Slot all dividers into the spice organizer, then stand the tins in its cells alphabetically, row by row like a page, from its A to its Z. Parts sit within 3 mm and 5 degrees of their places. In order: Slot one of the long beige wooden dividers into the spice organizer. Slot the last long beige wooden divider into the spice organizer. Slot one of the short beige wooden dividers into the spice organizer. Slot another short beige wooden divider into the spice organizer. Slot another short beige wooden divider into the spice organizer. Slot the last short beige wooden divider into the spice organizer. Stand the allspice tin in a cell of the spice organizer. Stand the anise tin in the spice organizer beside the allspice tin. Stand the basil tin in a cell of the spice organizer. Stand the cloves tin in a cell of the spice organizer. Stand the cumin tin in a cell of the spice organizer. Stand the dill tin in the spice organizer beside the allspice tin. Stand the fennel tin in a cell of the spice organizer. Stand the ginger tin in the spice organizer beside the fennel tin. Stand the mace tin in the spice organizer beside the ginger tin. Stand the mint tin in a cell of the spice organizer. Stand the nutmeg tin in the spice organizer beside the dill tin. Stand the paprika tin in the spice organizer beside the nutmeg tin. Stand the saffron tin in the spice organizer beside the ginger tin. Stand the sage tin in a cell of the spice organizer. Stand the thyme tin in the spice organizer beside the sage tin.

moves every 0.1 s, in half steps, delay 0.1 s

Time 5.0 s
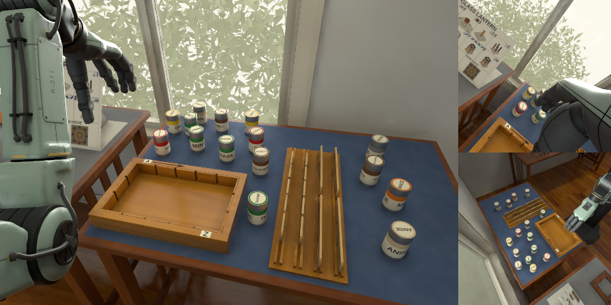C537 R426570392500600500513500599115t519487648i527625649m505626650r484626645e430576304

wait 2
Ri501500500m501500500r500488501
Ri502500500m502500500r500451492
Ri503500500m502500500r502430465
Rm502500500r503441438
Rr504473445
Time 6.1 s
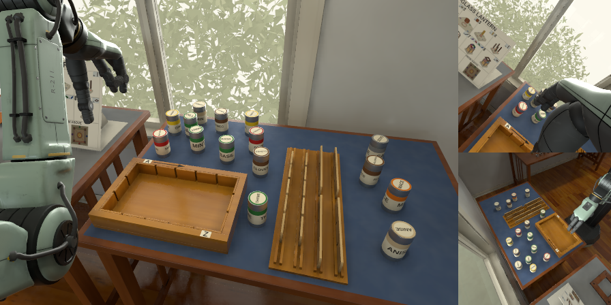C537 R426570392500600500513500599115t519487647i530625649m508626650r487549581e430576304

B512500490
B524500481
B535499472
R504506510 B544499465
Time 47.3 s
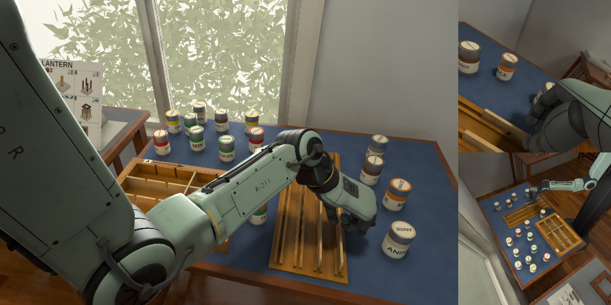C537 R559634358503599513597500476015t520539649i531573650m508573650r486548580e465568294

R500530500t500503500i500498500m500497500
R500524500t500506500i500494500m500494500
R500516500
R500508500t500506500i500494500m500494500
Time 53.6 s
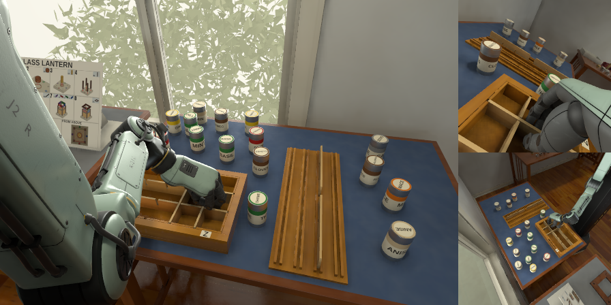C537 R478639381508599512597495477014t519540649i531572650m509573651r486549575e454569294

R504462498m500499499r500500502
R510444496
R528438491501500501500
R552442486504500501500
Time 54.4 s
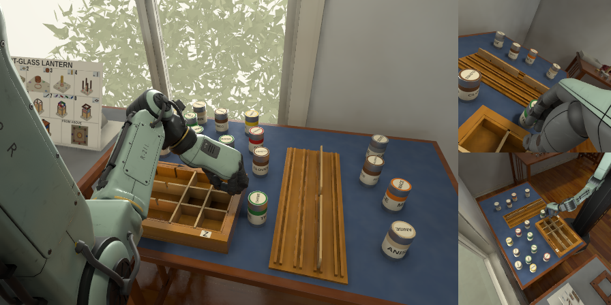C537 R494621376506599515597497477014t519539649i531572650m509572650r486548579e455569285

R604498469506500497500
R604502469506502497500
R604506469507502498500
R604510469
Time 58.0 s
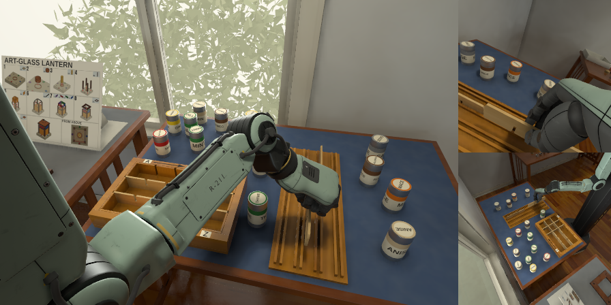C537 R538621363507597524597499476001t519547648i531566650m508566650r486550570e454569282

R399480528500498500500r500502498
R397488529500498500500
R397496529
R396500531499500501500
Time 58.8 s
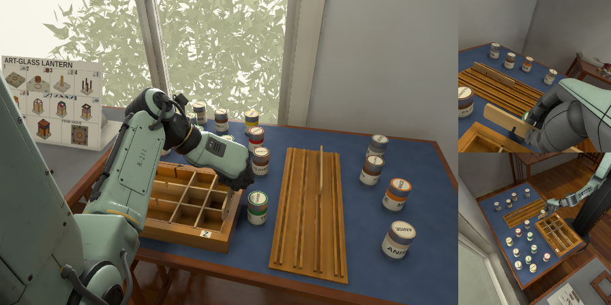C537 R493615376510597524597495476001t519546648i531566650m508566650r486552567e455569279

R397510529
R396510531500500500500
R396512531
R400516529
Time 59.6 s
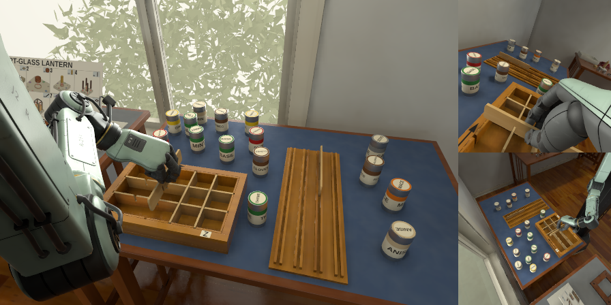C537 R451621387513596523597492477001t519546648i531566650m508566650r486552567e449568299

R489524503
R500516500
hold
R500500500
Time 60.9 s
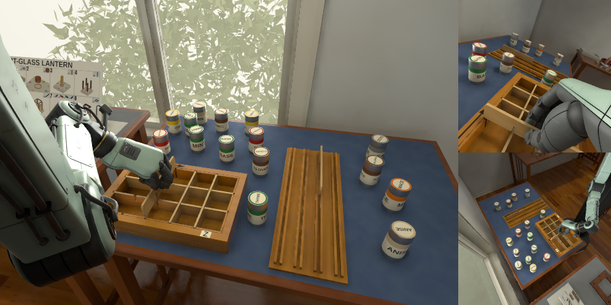C537 R447628389511597522597494476001t519546648i531566650m508566650r486552567e447567302

R500510500
R500510500
hold
R500502500
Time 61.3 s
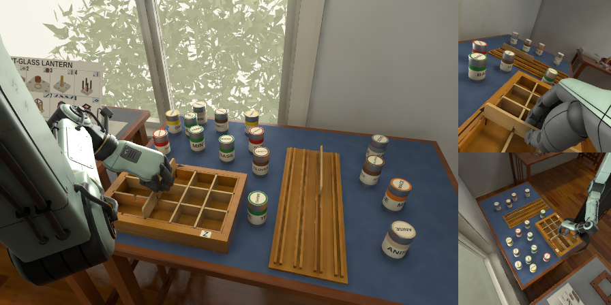C537 R447630389511597522597494476001t519546648i531566650m508566650r486552567e447567302

hold
hold
R501500499
R504500498
R500500500
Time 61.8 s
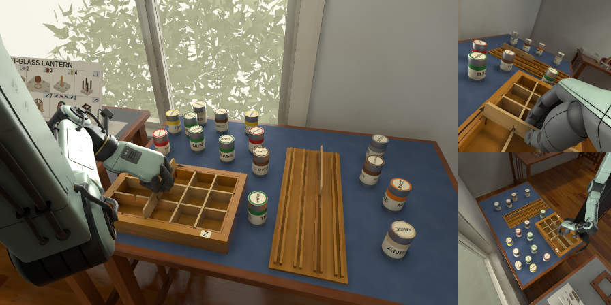C537 R447630389511597523597494476001t519546648i531566650m508566650r486552567e447567302

R493500502
R496502502
hold
R503502500
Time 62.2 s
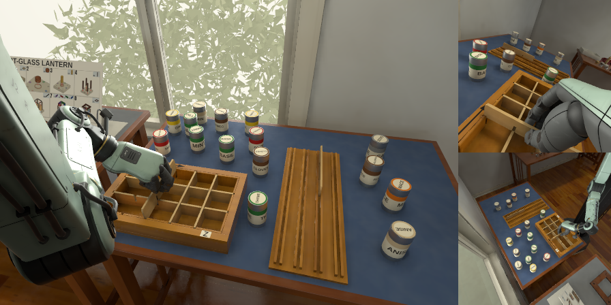C537 R447631389511597522597494476001t519546648i531566649m508566650r486552567e447567302

hold
hold
hold
R500510500
R501520499
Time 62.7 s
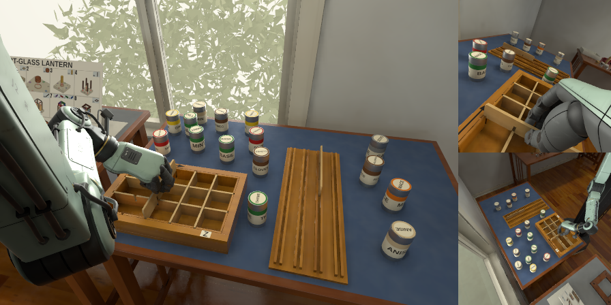C537 R447631389511597522597494476001t519546648i531566649m508566650r486552567e447567302

R501528501
R501530501
R500524500
R500516500t500507498i499497499m499496498
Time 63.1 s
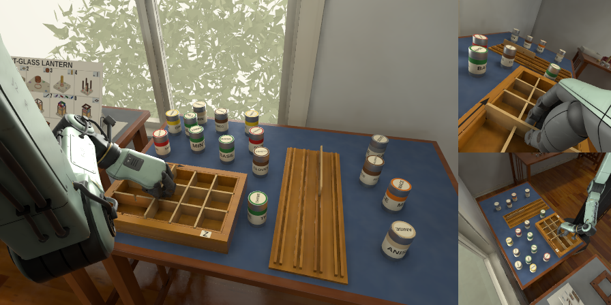C537 R447636389511597522597494476001t519546648i531566649m508566650r486552567e446567303

R500510500t500502500i500499500m500499500
R500504500t500499500i500501500m500501500
R500502500
Rt500499500i500501500m500501500
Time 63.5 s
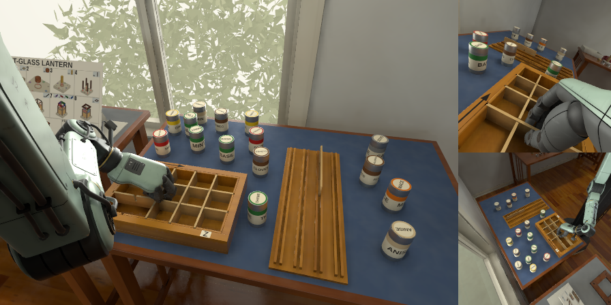C537 R447639389511597522597494476002t519545649i531567650m508567650r486552567e446567303

Rt500499500i500501500m500501500
Rt500497500i500503500m500503500
Rt500496500i500504500m500504500
Rm500504500r500498504
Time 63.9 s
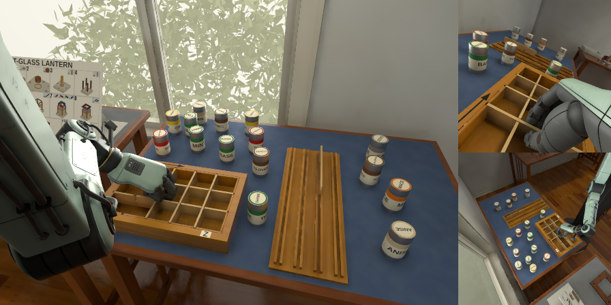C537 R447639389511597522597494476007t519543649i531569650m508569650r486552567e446567303

Rr500497507
R500494500i500501500r500497508
R500482500r500498507
R503468500r500499505
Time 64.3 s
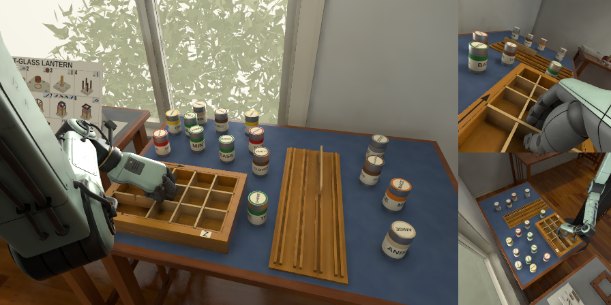C537 R447638389511597522597494476013t519540649i531572650m508572650r486549575e446567303

R507458501r500500504
R526458505t500499500
R551464510
R574474515501500501500
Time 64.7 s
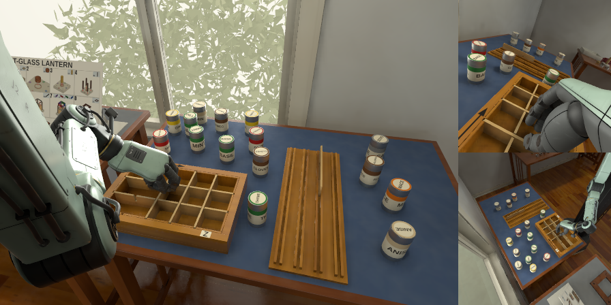C537 R451630390511597522597495477013t519540649i531572650m508572650r486548579e448567302

R590482519503500500500
R600490520504500498500
R602494520506500500500
R601496522
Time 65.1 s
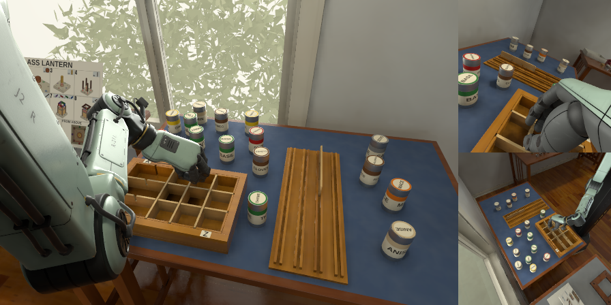C537 R471626394510597524597496477014t519539649i531572650m508572650r486548579e452568299

R602496523504500498500
R602498523504500498500
R602498523504500498500
R602498523506500500500
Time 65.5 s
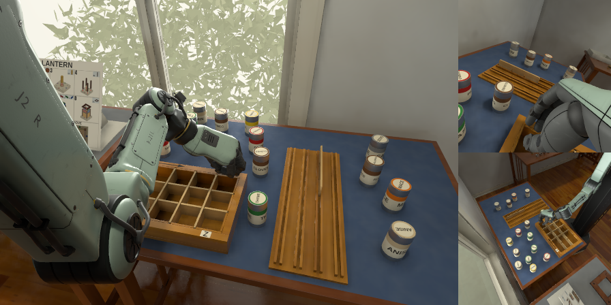C537 R491625398509596526597497477014t519539649i531572650m508572650r486548579e455568300

R602498523
R602498523504502498500
R601498524504502498500
R602498526506500497500
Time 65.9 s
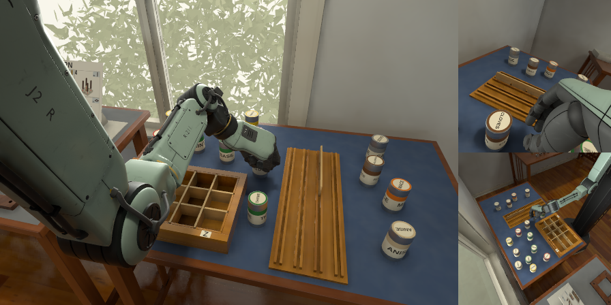C537 R516625404508595529597499476014t519539649i531572650m508572650r486548579e460567306

R602500526504500498500
R601502524506500500500
R601504524
R600508523504500498500
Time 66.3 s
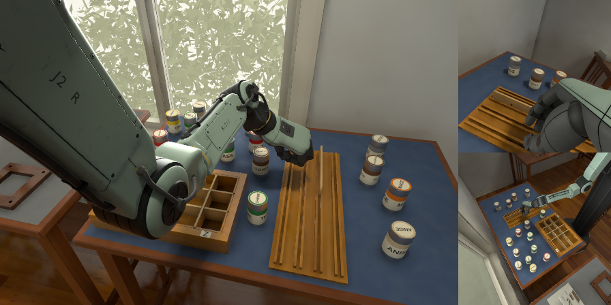C537 R536625409508594532597500477014t519539649i531572650m508572650r486548579e468564314

R595508525
R583512521503500500500
R563516515
R537522510
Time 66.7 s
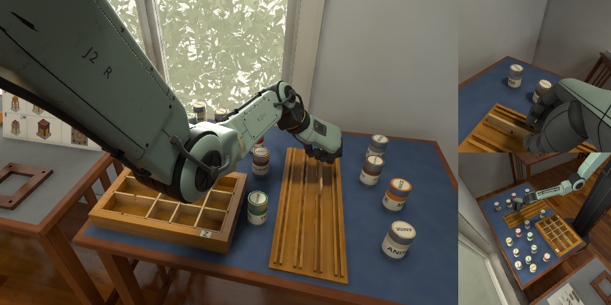C537 R558628414508594534597500477014t519539649i531572650m508572650r486548580e479558324

R514522505
R501518501
hold
hold
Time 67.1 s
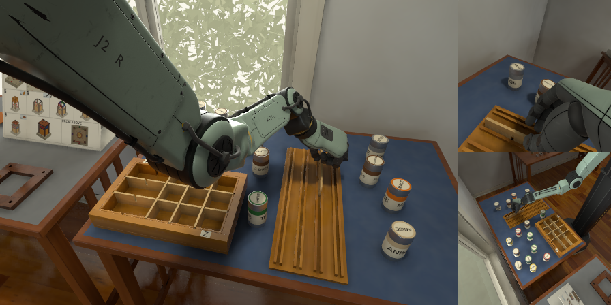C537 R562632415508594534597500477014t519539649i531572650m508572650r486548580e483555328

hold
R500502500
hold
hold
R500510500
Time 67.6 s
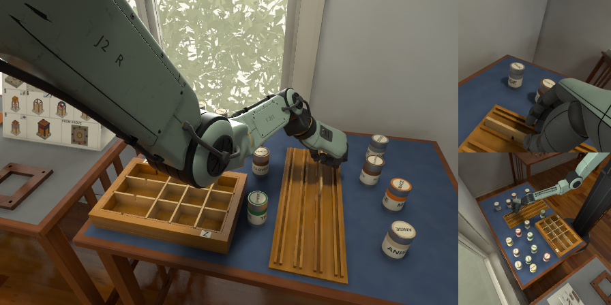C537 R562632415508594534597500477014t519539649i531572650m508572650r486548580e483555328

R500522500
R501530499
R500530500t501502500i500499500m500498500
R500524500t501505500i500496500m500495500
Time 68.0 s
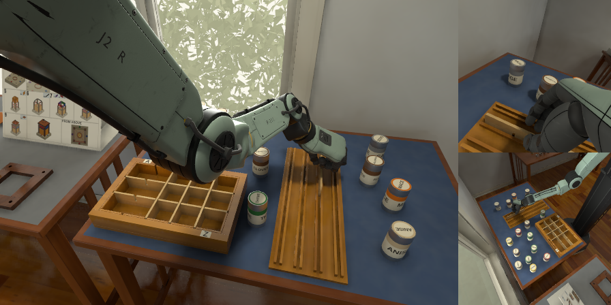C537 R562635415508594534597500477014t519539649i531572650m508572650r486548580e484554330

R499516499
Rt500505500i500495500m500495500
R500500500t500505500i500495500m500495500
Ri500495500m500495500
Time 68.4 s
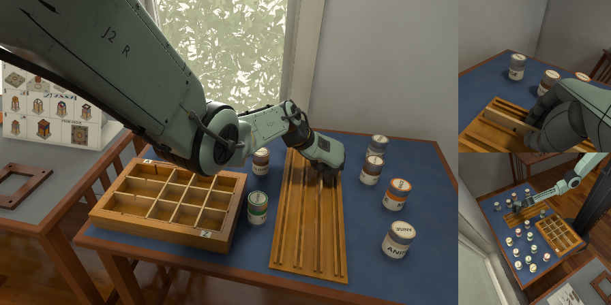C537 R562640415508594534597500477004t520544649i531568650m508567650r486548580e485553331

Rt500502499i500499499m500499499
Rt500506498i499499499m499498498r500500499
Rt501510496i499498498m499497497r500500496
R500498500t501511497i499496499m499495498
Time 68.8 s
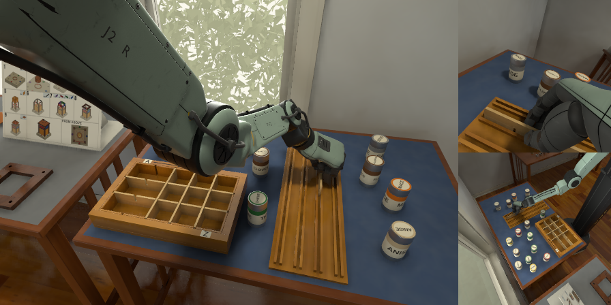C537 R562640415508594534597500477002t520545649i531566650m508566650r486548579e485553332

R500488500t501510497r500500496
R497472500i499495499r500500497
R493452499i499495498r500500497
R482440496r500501497
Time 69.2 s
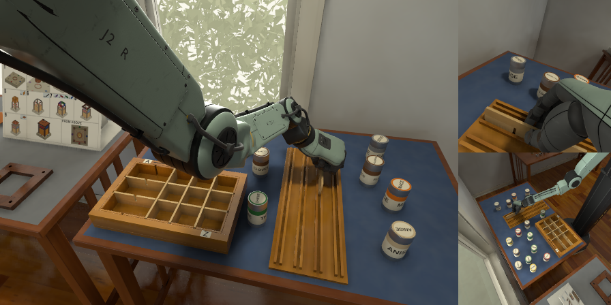C537 R562638415508594534597500477001t520546649i531567650m508566650r486548575e484554330

R464436494
R445440491r500501497
R423448488500500497500
R408458484r500501497
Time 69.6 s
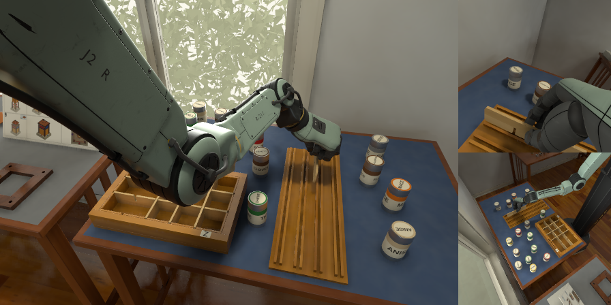C537 R554623413508594534597500477001t520546649i531566650m508566650r486550571e477559323

R398470483
R395480483
R393488481499500499500r500501499
R393492481
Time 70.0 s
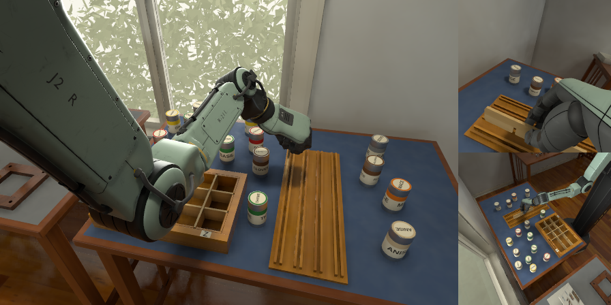C537 R532616410510593534597498477001t520546649i531566650m508566650r486551568e466565312

R392498483
R392500483500500500500
R392502483
R393504481499500499500
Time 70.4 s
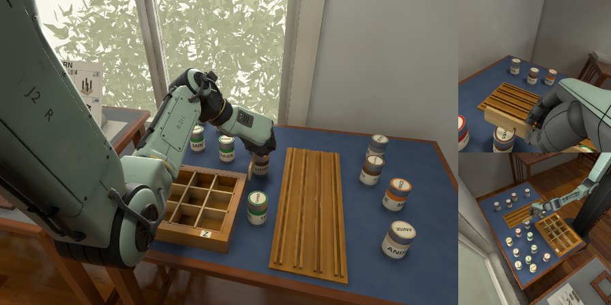C537 R509615405511593534597497476001t520546649i531566650m508566650r486551567e458567304

R393506481
R392504483
R392506483
R392508483499498499500
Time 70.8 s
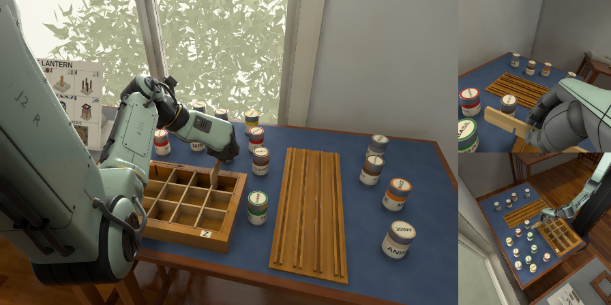C537 R486615401513593534597495476001t520546649i531566650m508566650r486551567e454568300

R392508483
R392508483
R392510483499500501500
R393512481497500500500
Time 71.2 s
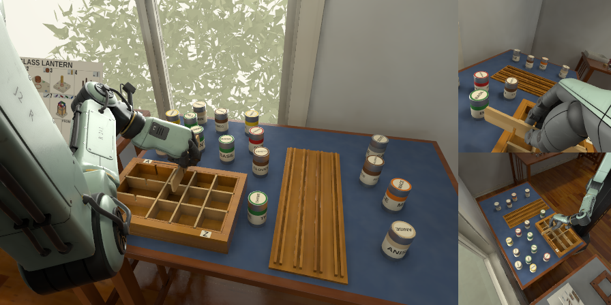C537 R462616397514593534597494477001t520546649i531566650m508566650r486551567e450568299

R395516483
R402518484500500500500
R420524488
R442528491
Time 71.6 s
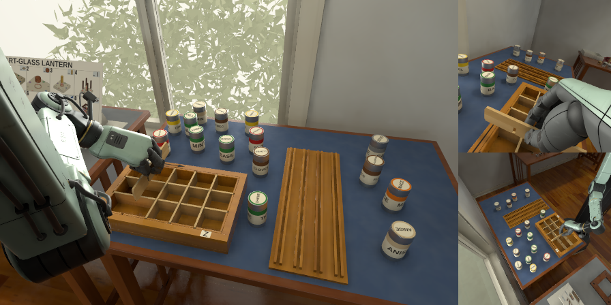C537 R442619394515593533597493477001t520546649i531566650m508566650r486551567e444567303

R469528495
R489526497
R499516499
hold
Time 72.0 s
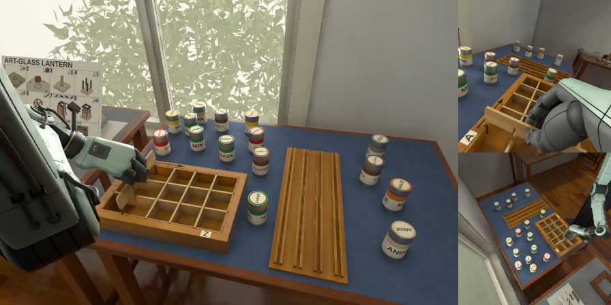C537 R432625392515593533597493476001t520546649i531566650m508566650r486551567e440566306

hold
hold
R500504500499500501500
R501508501497498503500
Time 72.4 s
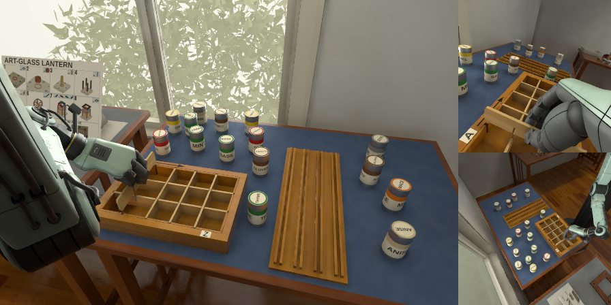C537 R431626392514593533597493477001t520546649i531566650m508566650r486551567e441566306

R501510501
R500510500
R499508499t500509497m500495497
R499508499
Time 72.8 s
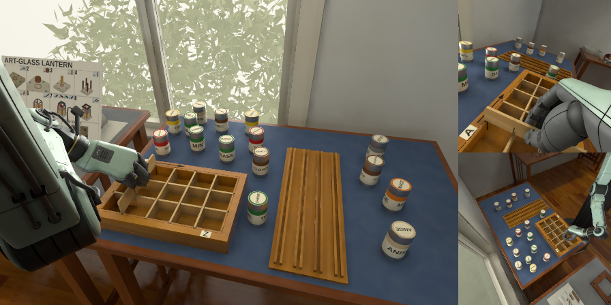C537 R432628392513594532597494478001t520546649i531566650m508566650r486551567e441566306

R500510500
R500510500
hold
hold
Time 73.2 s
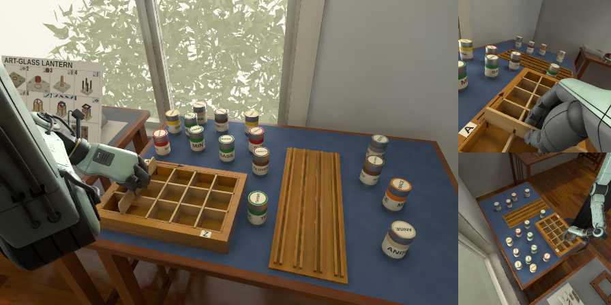C537 R432630392513594532597494477001t519546649i531566650m508566650r486551567e441566306

R500500500
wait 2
R500508500
R500518500
R500524500
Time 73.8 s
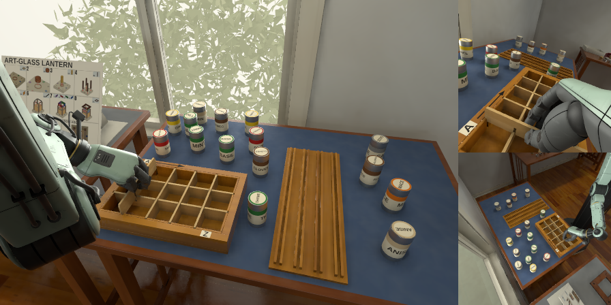C537 R431632392513594532597494478001t519546649i531566650m508566649r486551567e440566306

R500524500
R500520500
R500514500t500507498i499496499m500496499
R500508500t500502500i500499500m500499500
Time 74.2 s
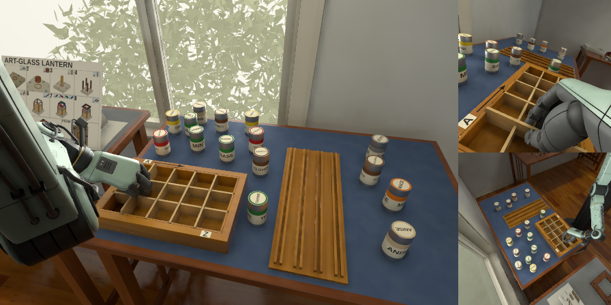C537 R431637392513594532597494477001t519546649i531566650m508566650r486551567e440565307

R500506500t500499500i500501500m500501500
hold
Rt500499499m500501499
Rt500499500i500501500
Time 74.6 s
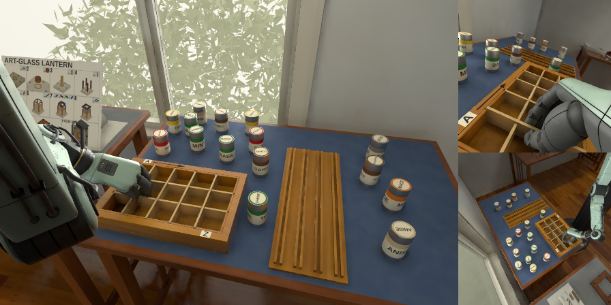C537 R431638392513594532597494478004t519545649i531568650m508567650r486551567e439565308

Rt500497500i500503500m500503500
Rt500495500i500505500m500505500r500499503
Rt500496500r500498507
Ri500502500r500497508
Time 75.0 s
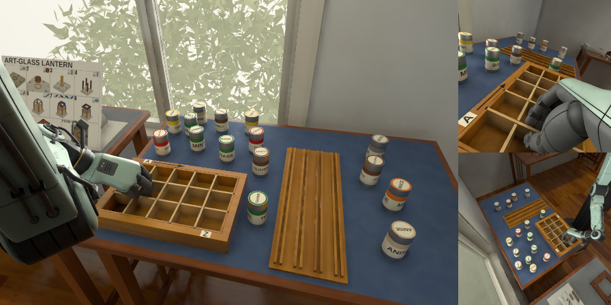C537 R431638392513594532597494478011t519541649i531571650m508571649r486551569e439565308

Rr500498508
R500498500
R501486499r500500503
R501472499
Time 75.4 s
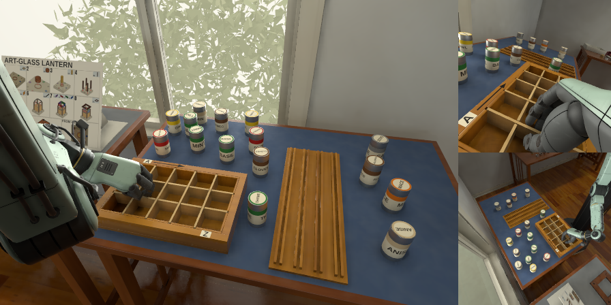C537 R431637392513594532597494478014t519540649i531573650m508573649r486548578e439565308

R500446500r500500501
R500424500
R500418500
R500428500
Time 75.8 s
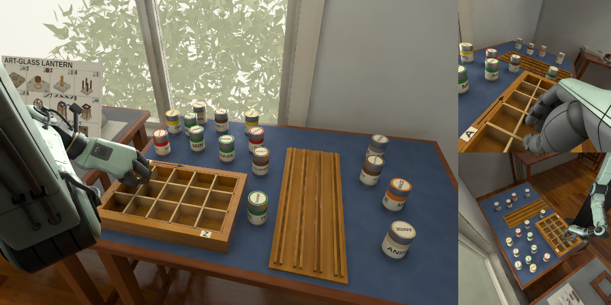C537 R431624392513594532597495478014t519540649i531573650m508573649r486548579e441566305

R501456501
hold
hold
hold
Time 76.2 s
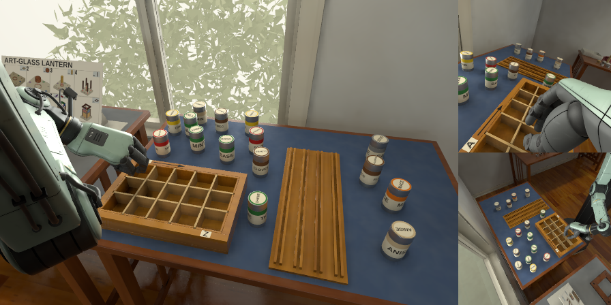C537 R432616392513594532597494478014t519540649i531573650m508573649r486548579e441566305

B501500500
B508500500
B520500500
B527500500
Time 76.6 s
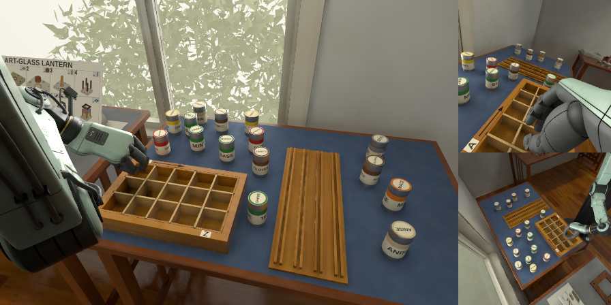C537 R432616393513594533597494478014t519540649i531573650m508573649r486548579e442566306

B524500499
R502502504
hold
hold
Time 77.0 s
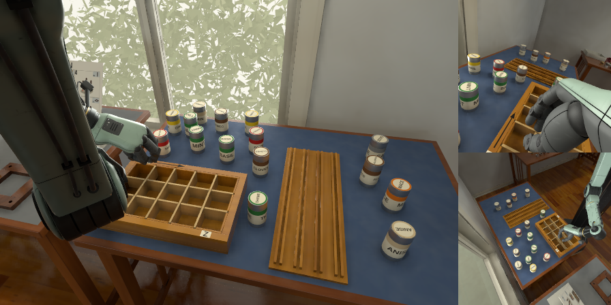C537 R437617403513594531597494477014t519540649i531573650m508573649r486548579e446566315

hold
hold
hold
hold
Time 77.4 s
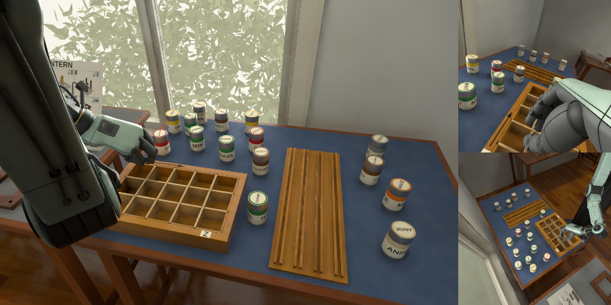C537 R435616401513594532597494478014t519540649i531573650m508573649r486548579e445566314

hold
hold
hold
R514500502t500498500i500502500m500502500
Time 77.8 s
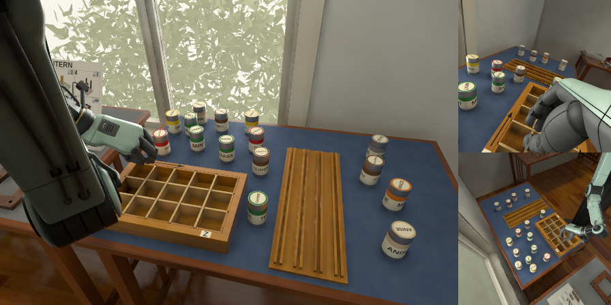C537 R435616401513594532597494478014t519540649i531573650m508573649r486548579e445566314

R527496504t500494500i500505500m500506500
R548492502t500491500i500509500m500509500
R568486501499500501500t500490500i500510500m500510500
R586484502496500502500t500489500i500511500m500511500
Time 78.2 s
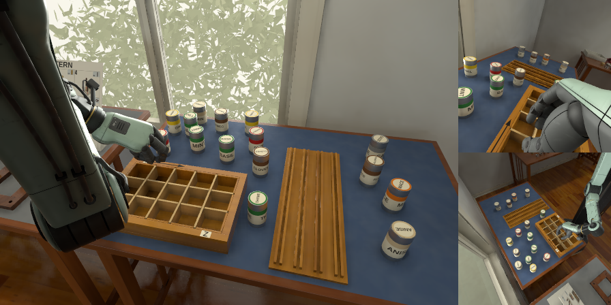C537 R443615401513594532597494478028t519533649i531579650m508580649r486548579e448567312

R598482505496500502500t500489500i500511500m500511500
R603482505493500502500t500489500i500510500m500510500
R603482505493500502500
R603482505494500500500
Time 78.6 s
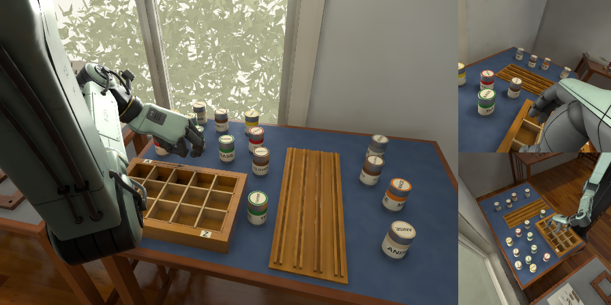C537 R465611402510596527598496478054t519520649i531593650m508593649r486548579e454568308

R603482505494500500500
R603482505494500500500
R603482505494500500500
R605480506494500500500
